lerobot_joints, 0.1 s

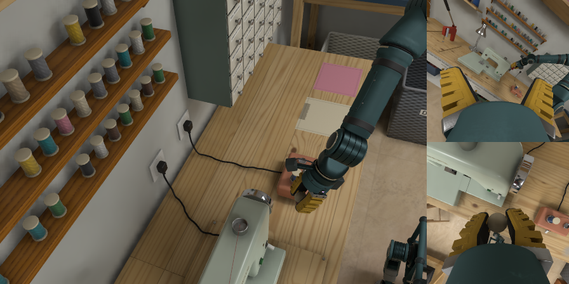R joints -27 -23 -73 132 99 -34 68, 256 -558 321, 22 -38 -90, -86 -51 1, 27. L joints 7 7 1 131 78 68 66, 432 68 506, 21 -98 -7, -88 -22 41, 87. Torso joints 192. Camera 839 -479 1172, -60 -31 -74, -39 92 -7
{"right_j1.pos": -26.6, "right_j2.pos": -22.6, "right_j3.pos": -72.6, "right_j4.pos": 132.4, "right_j5.pos": 98.7, "right_j6.pos": -34.4, "right_j7.pos": 67.7, "right_grip.pos": 31, "left_j1.pos": 6.9, "left_j2.pos": 6.8, "left_j3.pos": 0.8, "left_j4.pos": 131.2, "left_j5.pos": 78.5, "left_j6.pos": 68.1, "left_j7.pos": 65.7, "left_grip.pos": 100, "t1.pos": 192.0}

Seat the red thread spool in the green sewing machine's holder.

{"right_j1.pos": -39.3, "right_j2.pos": -21.9, "right_j3.pos": -80.7, "right_j4.pos": 121.8, "right_j5.pos": 109.8, "right_j6.pos": -39.1, "right_j7.pos": 56.6, "right_grip.pos": 25, "left_j1.pos": 6.9, "left_j2.pos": 6.8, "left_j3.pos": 0.8, "left_j4.pos": 131.2, "left_j5.pos": 78.5, "left_j6.pos": 68.0, "left_j7.pos": 65.6, "left_grip.pos": 100, "t1.pos": 192.3}
